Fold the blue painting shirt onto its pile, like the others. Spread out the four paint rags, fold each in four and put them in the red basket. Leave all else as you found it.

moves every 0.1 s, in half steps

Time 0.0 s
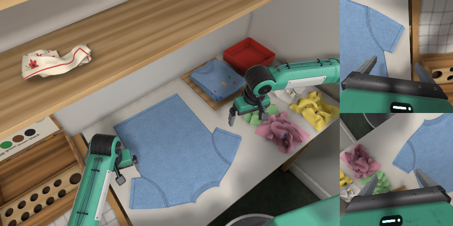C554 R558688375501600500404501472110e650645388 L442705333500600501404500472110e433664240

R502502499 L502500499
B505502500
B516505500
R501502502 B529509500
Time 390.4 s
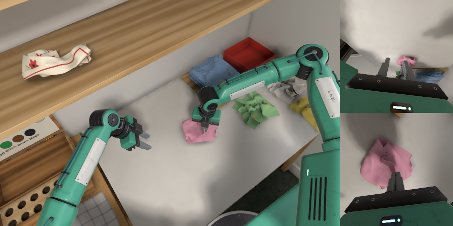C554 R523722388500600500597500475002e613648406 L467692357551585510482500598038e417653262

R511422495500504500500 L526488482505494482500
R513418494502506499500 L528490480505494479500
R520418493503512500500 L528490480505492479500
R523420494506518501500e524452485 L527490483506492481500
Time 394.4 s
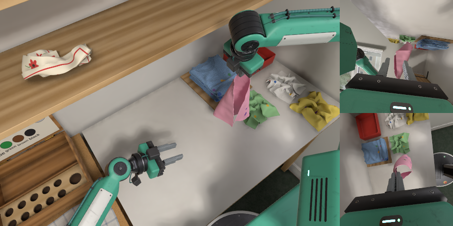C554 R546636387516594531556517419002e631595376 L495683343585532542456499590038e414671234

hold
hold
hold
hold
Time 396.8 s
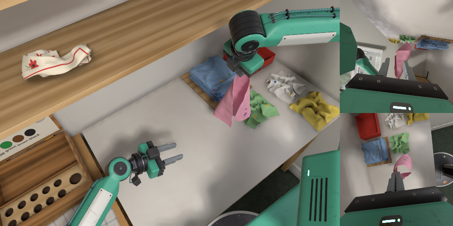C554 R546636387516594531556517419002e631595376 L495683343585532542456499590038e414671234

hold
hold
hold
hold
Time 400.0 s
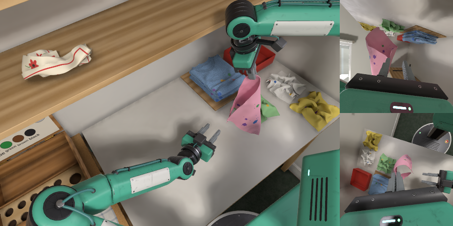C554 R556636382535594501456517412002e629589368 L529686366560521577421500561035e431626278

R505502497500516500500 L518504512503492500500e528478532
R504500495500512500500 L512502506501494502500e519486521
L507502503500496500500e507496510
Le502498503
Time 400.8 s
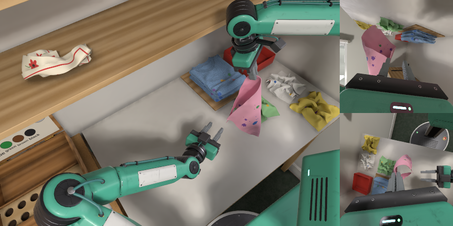C554 R556636382535594499450517415002e630589368 L531686368557521580419500558035e436622284

hold
hold
hold
hold
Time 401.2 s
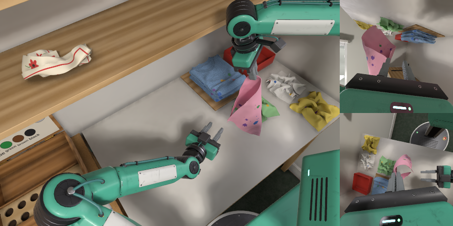C554 R556636382535594499450517415002e630589368 L531686368557521580419500558035e435622284

hold
hold
hold
hold
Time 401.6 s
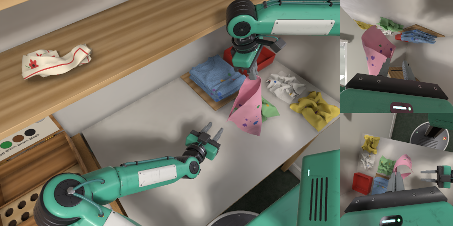C554 R556636382535594499450517415002e630589368 L531686368557521580419500558035e435622284

hold
hold
hold
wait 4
L507504500
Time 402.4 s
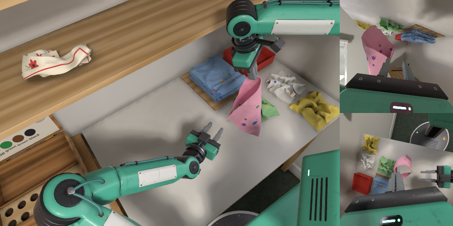C554 R556636382535594499450517415002e630589368 L531686368557521580419500558035e435622284

L515506504
L521510509
L528512515
L532512517
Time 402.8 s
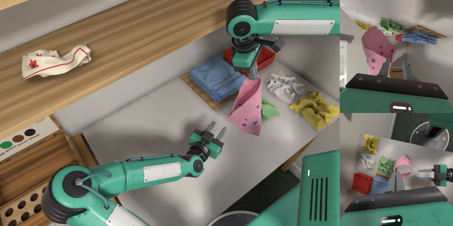C554 R556636382535594499450517415002e630589368 L535688370557521580419500558035e439622290

L533512519
L531512520
R500502497500502500500 L529512524
L524510527
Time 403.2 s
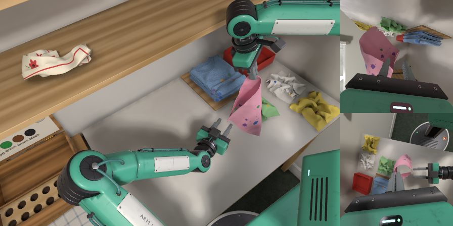C554 R556636382535594498450517415002e629589368 L542690375557521580419500558035e445623298

L520508528
R500500497 L515508521
L509506513
L505502507
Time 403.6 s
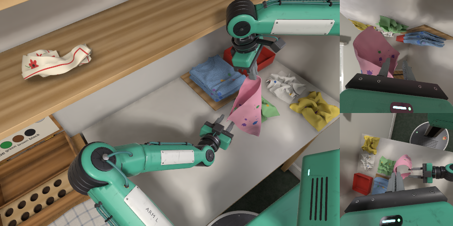C554 R556636382535594498450517415002e629589368 L545692380557521580419500558035e448624303

hold
hold
L500502497500500500465
hold
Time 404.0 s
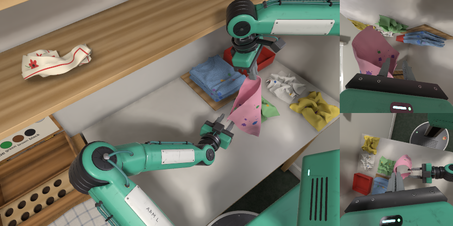C554 R556636382535594498450517415002e629589368 L545692381557521580419500558028e449624304

hold
hold
hold
hold
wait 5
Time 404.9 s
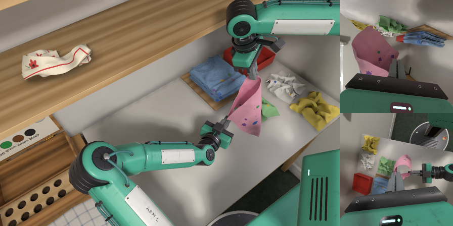C554 R556636382535594498450517415002e629589368 L545692381557521580419500558002e449624304

R498502497502494503500 L493496493498502501500
R494504495503488508500 L485490486495504503500
R486506490504484512500e506500498 L475484478493504507500
R482508488505478514500e506500498 L470482475491506509500
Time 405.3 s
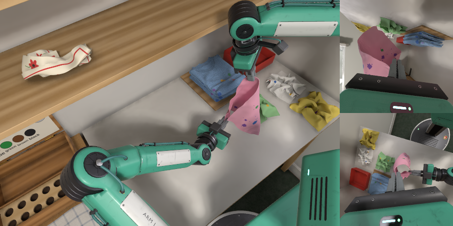C554 R554637381529596503457516411002e631589368 L541689378558526577420499560002e447620298

R479510488506474515500 L462478471490508510500
R478512489505472518500 L458478468487508509500e479460429
R476514487505472518500 L456478470485508510500e485460427
R478516486505472518500 L458480471486508512500e484468428
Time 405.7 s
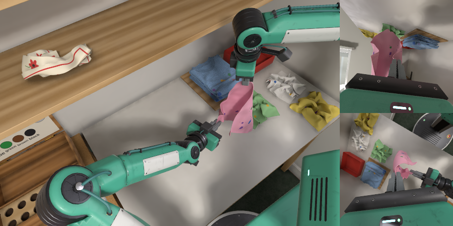C554 R549639379516598512474516405002e634590369 L532684372560537571424499565002e442612284

R476516487505472518500 L455480471488508511500e478482430
R475516486505472518500 L455480471488508511500e472494432
R474518487505472518500 L452482470489508515500
R474520487504470519500 L452484470491506519500
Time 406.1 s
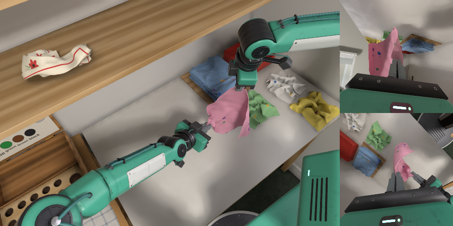C554 R543642376499598518493518402002e637593371 L522680366560549564428497569002e438610269

R472522488504472519500 L450484471495504521500e485494437
R473522490504472519500 L449484473497504524500
R470526492504472519500 L446484472496504525500
R467526494505472521500e508522519 L446484472496504525500e481512445
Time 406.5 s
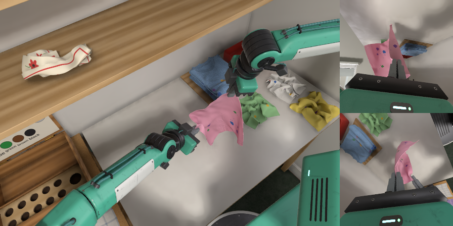C554 R537647375482597519511521403002e640598376 L511676360552560560431487572002e435608256

R465530495504472519500e504522519 L444486473496504525500e479522449
R464528494504472519500e503526525 L443488474497504524500e475528454
R463528497504472519500e502528528 L442488477496504522500
R462528498505472521500e500530527 L442488477496504525500e483524463
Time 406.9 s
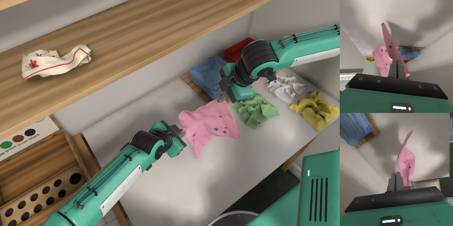C554 R528653374465592516527527408002e640603381 L498673355542570557436478574002e430613245

R463528499505472521500e498530526 L441490478496502525500e484524467
R461526501505474521500 L437490481497500527500e491516470
R457524506508476519500 L432492487501498529500e493512473
R455524512513480518500 L429492494503494532500e495510479
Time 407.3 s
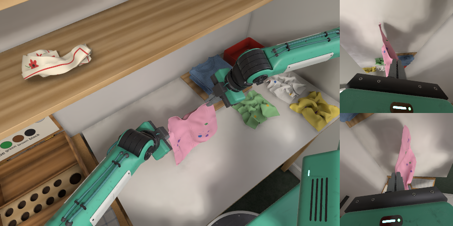C554 R519659375449585513540536416002e639609386 L483671352527578557442466574002e428617238

R448524520514482520500 L422492501504492534500e494514487
R442524526514480520500 L417492507504490534500e495510493
R438524534514480520500 L412494514503490532500e499502498
R436524538514482520500 L411492519503492532500e493512505
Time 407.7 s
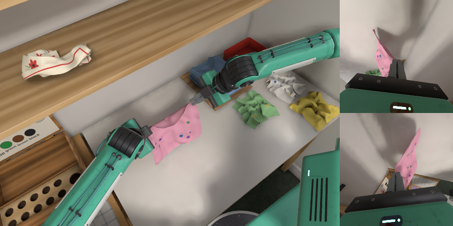C554 R506664382436576513545550426002e634614391 L465669354504580560447451569002e427620235

R437522539513484518500 L413494520503492532500e494512509
R441520537512484516500 L416494520504492529500
R455514530509486513500 L436494516503494525500
R469508522507492510500 L456498511503496518500
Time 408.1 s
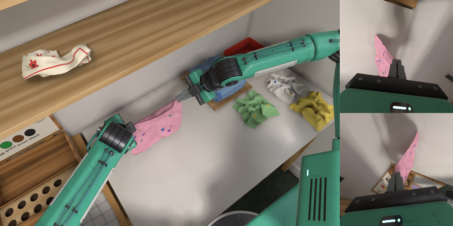C554 R495668389428568510547560435002e627621396 L449668358485578561455440566002e426621236

R485504510505496507500 L479498505
hold
hold
hold
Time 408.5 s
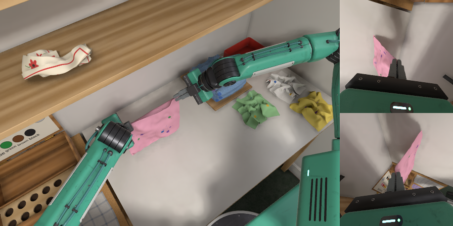C554 R493668390426567511547562437002e626622396 L447668359484577562456438565002e426621236

hold
hold
R500500500 L503502500
hold
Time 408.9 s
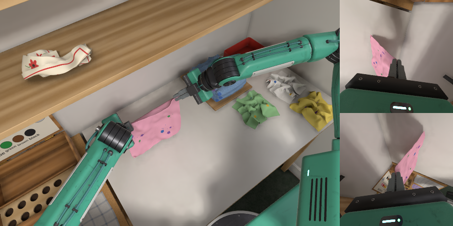C554 R493668390426567511547562437002e626622396 L447668359484577562456438565002e426621237

hold
hold
hold
R507512493499502498500 L507510493497500500500
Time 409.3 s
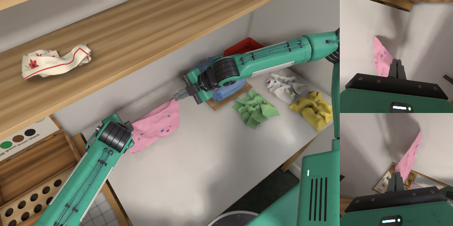C554 R493668390426567511547561436002e626622396 L447668359484577562456438565002e426621237

R512524486495502496500 L512520486493500497500
R520536476491504494500e500500500 L519530475491500494500
R524542468487504492500e500498500 L525538465490500493500e489526495
R530542456487502489500 L530540456486500490500e487528495
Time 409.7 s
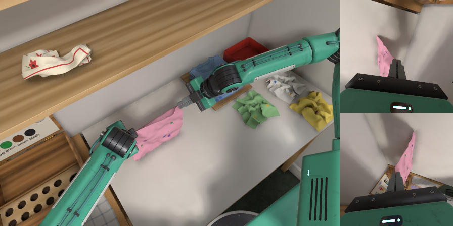C554 R497675385430571507548554431002e627622396 L451675353487582556453445569002e424624236

R535542449486502488500 L534542451485500489500e493518493
R538540446485500489500 L539540448486500490500
R540540445485500489500 L540538445486500490500
R541540447487500489500 L540538445486500490500
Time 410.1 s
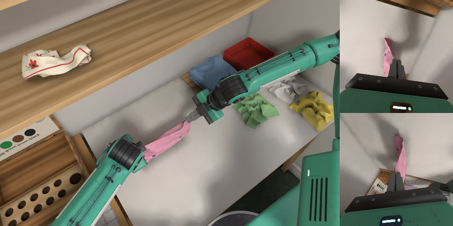C554 R505684373436577500551543425002e628623397 L459683342493588547449457574002e423628232

R538538446489500488500 L538538446486500490500
R538540446488502486500e499498498 L538540446484500492500e499504491
R538540446488502486500e496496498 L537540449484500492500e499502491
R537540449489500488500e496500501 L537540449486500490500e499508491
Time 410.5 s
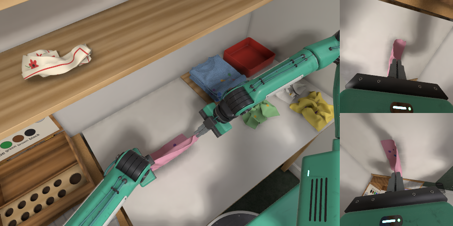C554 R512692362443582494554531422002e628623397 L466691331499593537447468578002e422630230

R536544450489500488500e494504502 L537542449487500489500e496514491
R536546450489500488500e491506504 L536544450487500492500e493522493
R536544450490500490500e491506504 L534544451487500492500e488534496
R533542452490500490500e489506505 L533544452487500492500
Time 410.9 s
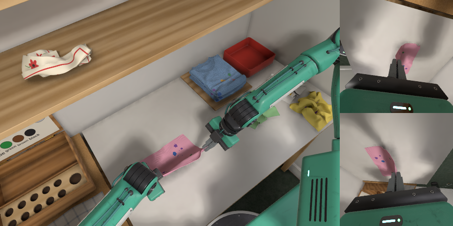C554 R520701352450586488556521420002e627624397 L473700320505596529445479581002e420635228

R530540456490502490500e486506505 L530540456490500493500
R525532465493500493500e488506504 L524532468493500493500
R518524477494500495500 L518522477495500496500
R509514489 L511512487496500498500
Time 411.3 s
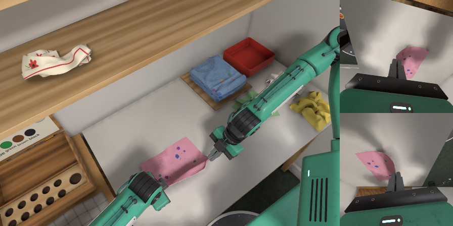C554 R524707345454588484556514418002e624625398 L478706314509597524444485582002e419639226

hold
hold
hold
hold
R501500504496502498500 L500500503496500498500
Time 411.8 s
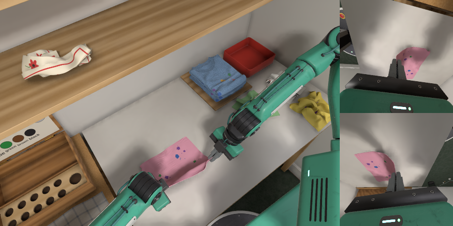C554 R524707345455588483556513418002e624625398 L478706314509597523444486582002e419639226

R497498510491504494500 L496498508491500494500
R492496516486506490500 L492498516486500490500
R487496519484506487500 L489498520482500488500
R486498525481508484500 L486498522481500487500
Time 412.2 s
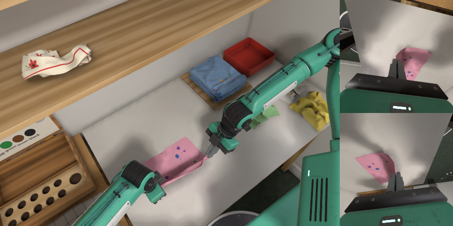C554 R522706349460589477553502415002e624628400 L476706317515598514443497582002e419637231

R484502526480510482500 L483500524481500487500
R482506530480512482500e481522508 L482506527482500488500
R480512531483514483500 L482512530483502490500
R479516532483516483500 L480516531484500492500
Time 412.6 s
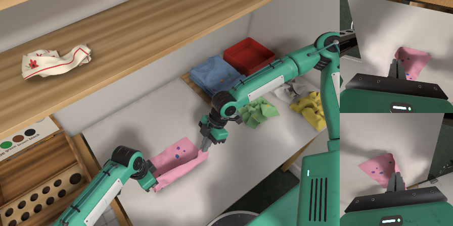C554 R517708356470589466543481412002e620633402 L471707324525597499445516582002e419637240

R479522532483516483500 L480520531485500493500e501496550
R480524534485516482500 L479522529485500493500e503498552
R480524534485516482500 L479524529484500492500e503504552
R480526531483516480500 L479526529486500490500
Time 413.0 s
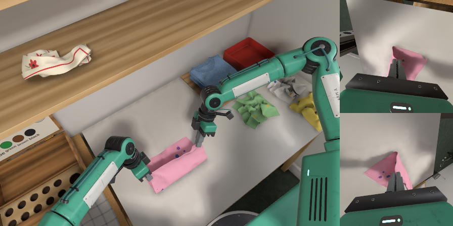C554 R512713363478588458529465411002e614639404 L466712331531594488446528579002e419637251

R480528531483514480500 L480528531483500490500
R480530531485514479500 L480530531483500490500
R480534531485514479500 L482534530483500490500
R482536530485514482500e461526501 L482536527483502493500
